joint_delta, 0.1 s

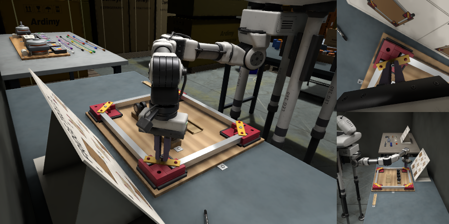R joints 5 97 -89 77 -84 93 -163, 745 331 54, 0 0 -100, 82 -58 0, 10. Torso joints 548. Base. Camera 917 778 420, -34 -83 -45, -93 36 5

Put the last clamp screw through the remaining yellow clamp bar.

R500498498501498497500490
